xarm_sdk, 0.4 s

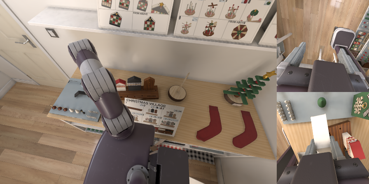R 318 -484 209, 2 -1 -100, 8 -100 1, 39. L 301 454 340, 0 0 -100, 0 -100 0, 94. Base. Head -80 59. Camera -46 -67 962, 9 -51 -86, -98 -17 0
right.set_servo_cartesian([318.4, -483.7, 208.7, 179.4, -0.8, 4.8])
right.set_gripper_position(352)
left.set_servo_cartesian([300.6, 453.6, 340.2, 179.9, 0.1, 0.0])
left.set_gripper_position(850)
base.move(0.0, 0.0, 0.0)
head.move(-80.0, 58.9)

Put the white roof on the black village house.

right.set_servo_cartesian([234.0, -529.7, 254.4, 179.5, -0.3, 7.5])
right.set_gripper_position(316)
left.set_servo_cartesian([300.4, 453.6, 340.3, 180.0, 0.1, 0.0])
